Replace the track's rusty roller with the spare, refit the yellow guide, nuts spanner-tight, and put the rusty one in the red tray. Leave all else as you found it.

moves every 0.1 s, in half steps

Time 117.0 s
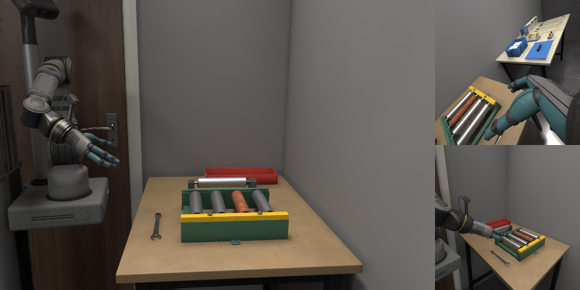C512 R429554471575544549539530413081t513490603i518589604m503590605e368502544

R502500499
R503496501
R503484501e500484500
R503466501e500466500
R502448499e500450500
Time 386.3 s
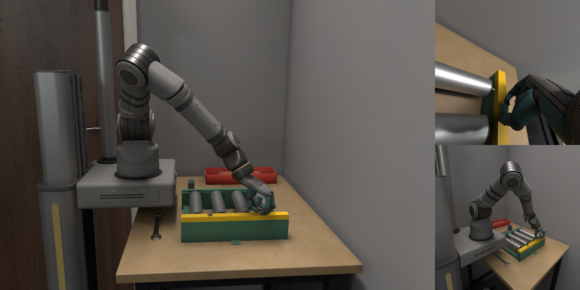C512 R528599476499600501588501452003t514527590i516546591m506538552e450499470

R495498503498660500500
R497498506498662500500e609550515
R497498506498662502500
R497498508498662502500
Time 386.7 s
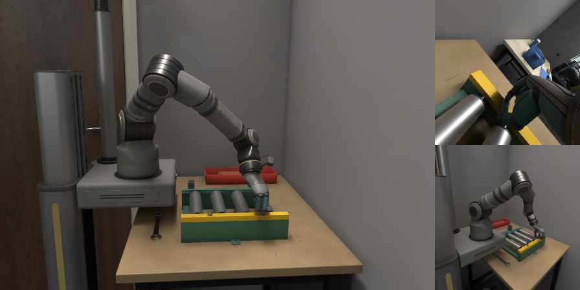C512 R528599476501600501508501400003t513527590i516546591m506538552e466506472

R499498508500660502500e584568518
R499498508500660502500e571570514
R501500508500660502500e555570508
R501500506500660502500e544566504
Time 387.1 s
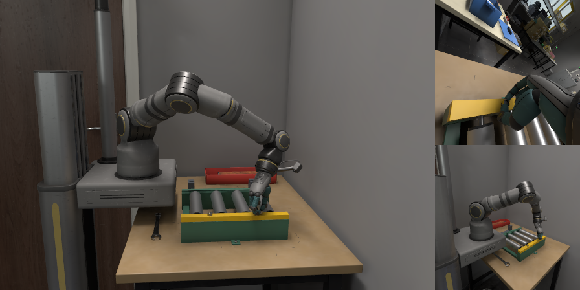C512 R527599476501600500428501430002t514527590i516546592m506538552e478517474

R503500506500660502500
R503500505500660500500
R505500505502660500500
R506498503502660500500
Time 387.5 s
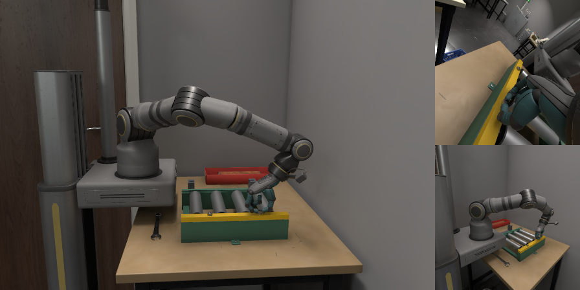C512 R528599477501600499401501510002t514527590i516546591m506538552e481525473

R506498501502660500500
R506498501502652502500t502512494i502489493e435518445
R504498499502612502500t501504498i501496498
Rt500499500i499500500
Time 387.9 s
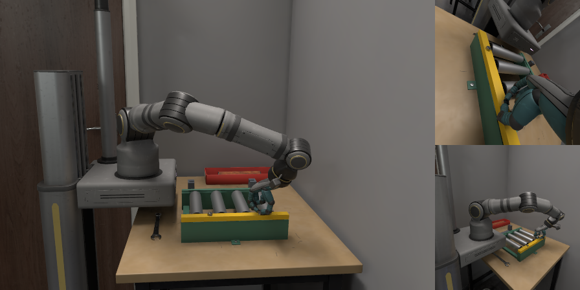C512 R528599477500600499439501579003t514527591i516547592m506538552e473527466

R502498500502524500500t500499500i499501500
R502500500500500500500t500498500i499501500
R500500500500476500500t500498500i500502499
R500500500500450500500t500494500i499507499m500499502
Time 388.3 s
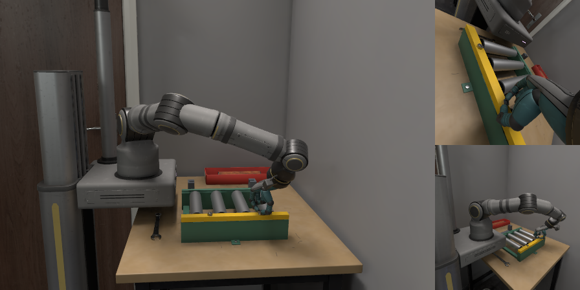C512 R528599477500600500445500583006t514525591i515549592m506538552e472528465

R500500502500412500500t500493500i499511499m500499505
R498500502500378500500t500496500i499509500m500498506
R498498502500356500500t501500500i499504500m500499506
R498498500500346500500t500502500m499500505
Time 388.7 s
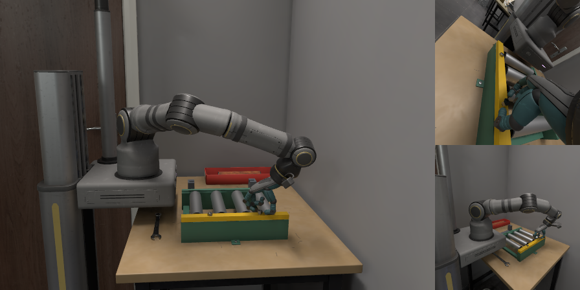C512 R528599477501600500409500541016t514519591i514559591m506536558e479528470

R498496498498342500500i500499500e518454533
R498498498498342502500m500500502
R498496498498342502500
R498498498500342502500m500500501
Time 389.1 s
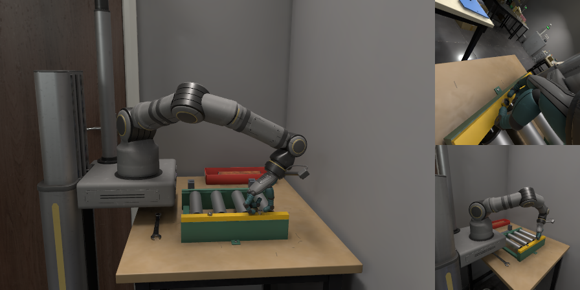C512 R528599477501600500410501456014t514521591i514558591m505536562e480520474

R500498498500342502500
R500498498500342502500
R500498498500340500500e423434485
R500498498500340500500
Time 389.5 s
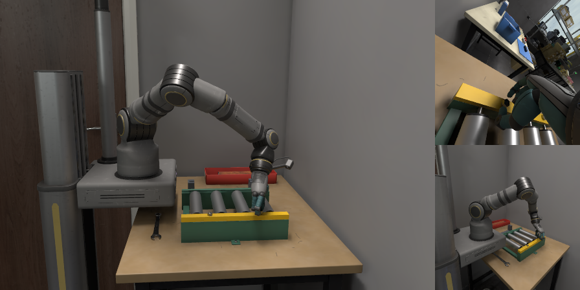C512 R528598476500600500476500403014t514521591i514558591m505536562e472509474

R500498500500340500500e398444478
R500498500498342500500
R502498502500342500500e391462483
R500500502500342500500
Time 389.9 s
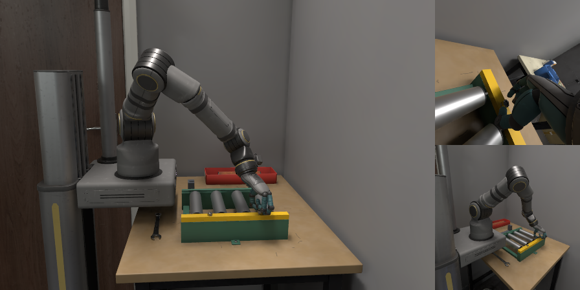C512 R528598476500600500550500413014t514521591i514558591m505537562e456501471

R500500502500346500500e421474499
R500502502500350500500
R504500501500360498500
R508494497501370496500e565456574
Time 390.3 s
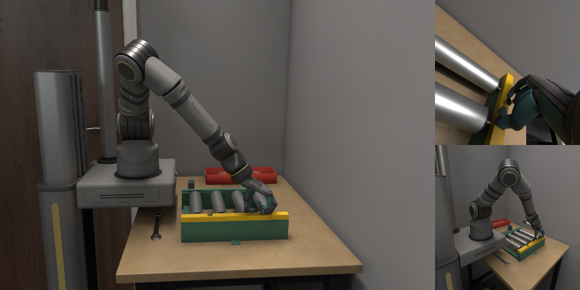C512 R528599477498600500599502490014t514521591i514558591m505536562e449495474

R510488497501376496500
R504490501502368498500
R498494502502356502500
R496498501500348502500
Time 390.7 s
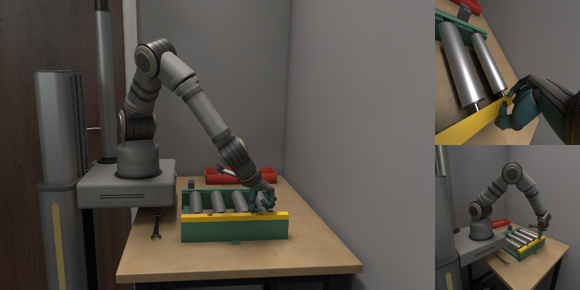C512 R529598477501600499587499550014t514521591i514558591m505536562e459495479

R496500501499344504500
R496502501499342504500
R494502501499342504500
R496500501500342502500
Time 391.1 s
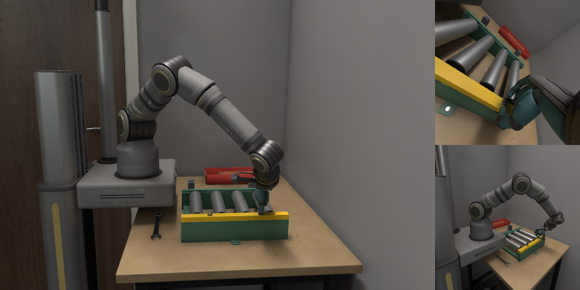C512 R529598477501600500507500600014t514521591i514558591m505536562e471506475

R496498501500354502500
R498498502500396502500
R500498502500442502500
hold
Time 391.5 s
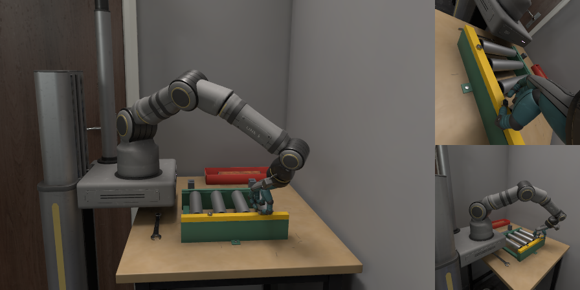C512 R528598477500600500445500584014t514521591i514558591m505536562e480514478

hold
hold
hold
R500500502500496500500t501505500i501495500
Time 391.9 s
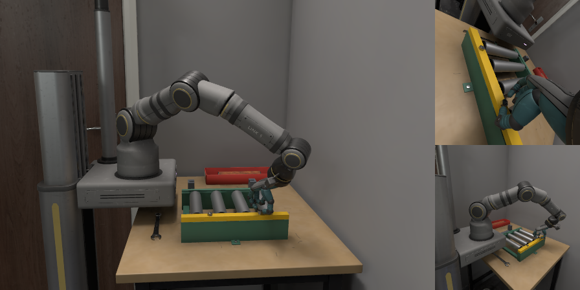C512 R528598477500600500443500582014t514521591i514558591m505536562e480514478

R500500500500490500500
hold
R500498500500496500500i500495500
Rt500501500
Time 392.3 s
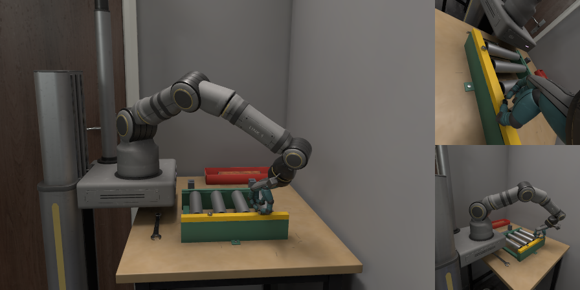C512 R528598477500600500440500580006t515526591i515552592m505536562e481515478

R500498500500504500500t500501500i500495500
R500500500t500502500i501495500
R500500500500506500500t500503500i501495500
Rt500499500i500499500
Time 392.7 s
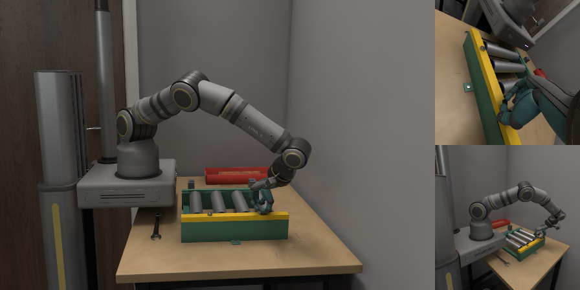C512 R528597477500600500441500581003t515527591i516548592m505536562e480514478

R500500500500508500500t500503498i500497498m500500499
R500500500500524500500m500500498
R502500500500550500500t501505498i501495498
R502500500500588500500m500500498
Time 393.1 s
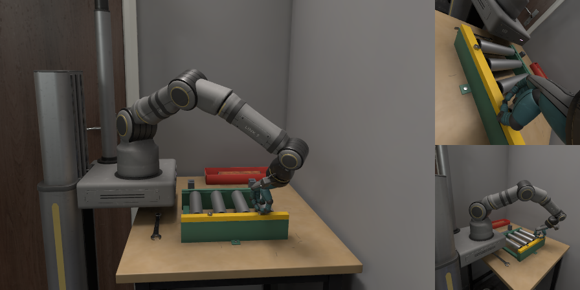C512 R528598477500600500455500589003t514527590i515548592m505537560e479513477

R502500498500622500500t501505498i501495498
R502500498500646500500t501506498i501494497m500500498
R501500496502656500500t501507497
R501500496502660500500
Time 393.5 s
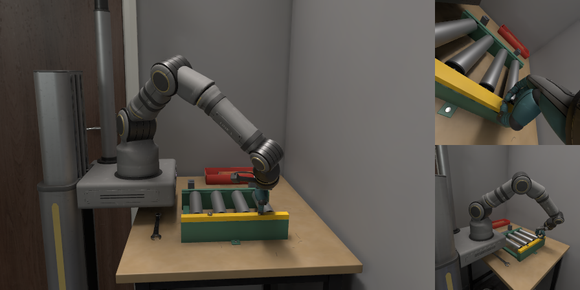C512 R529597477500600500530500595003t515526591i516547592m505537558e469504475

R499500496502660500500t501508497i501493496m500500499
R498500498500660500500
R498502498500658500500t501510496i501492495m500500499
R496504499500650500500
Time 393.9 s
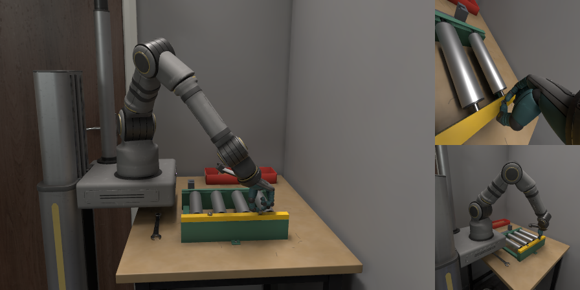C512 R529597476501600500593499538003t515525591i515547592m505537558e457494479

R492506501499642504500t502512495i502492495m500500499e421512455
R492506501501638504500e433540432
R494504501502644502500t502513494i502490494m500500499e472550438
R496500501500652498500
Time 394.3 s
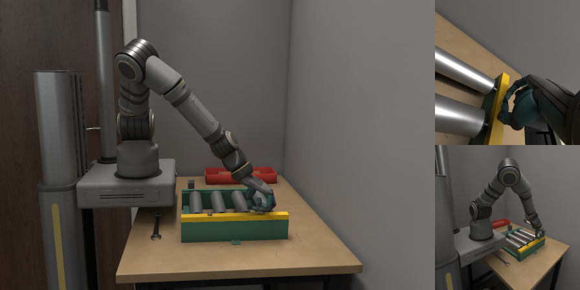C512 R528598476499600501592501462002t514528589i518549592m505537557e448496473

R498500502498658498500t502511496i501486492m500501499e567542485
R499500504498658498500
R499500504498660500500t502512495i501486491m500500499e608548509
R497502504498660500500t503514493i503485490m500500499
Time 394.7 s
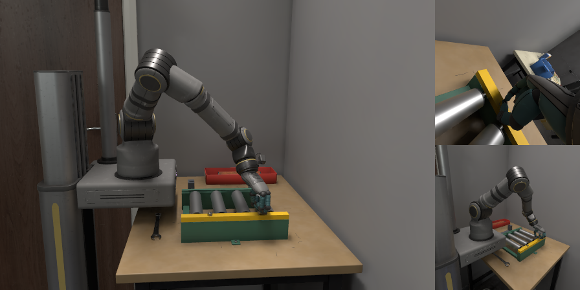C512 R528598476501600501530501405003t514527590i515548593m505537555e459502472

R499502506498660502500
R499502506500660502500e593566517
R501502506500660502500t502516492i503484489m500500499
R501502506500660500500
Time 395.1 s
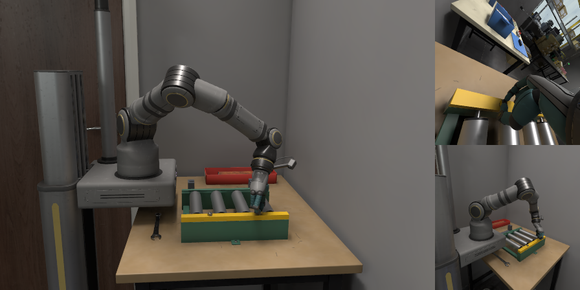C512 R527598476500600501445501416003t515527591i516548593m505537555e474511474

R503502506500658502500t503517491i504483488m500500499e550568507
R503502505500658500500
R503502505500660500500
R504502503500660500500
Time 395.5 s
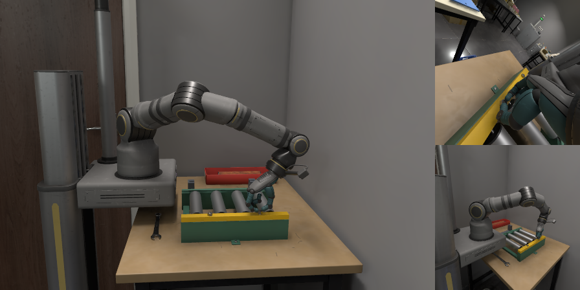C512 R527598477501600500401501488003t515527591i515548593m505537554e481521475

R506504503500660502500e484544470
R504504501502660502500t502518490i504483487m500501499
R504504501502660500500e443518446
R504502499502634500500t501509496i502491494e437512447
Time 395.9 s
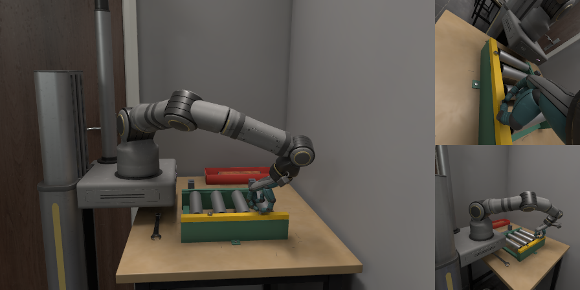C512 R528598477501600500427501568003t515527591i515548592m505538553e477526469

R502502498500586500500t501500500i500499500m500499501
Rt501499500i500501500m500499501
R502502500500512500500t501498500i500502500
R502502500500490500500t500497500i499503500
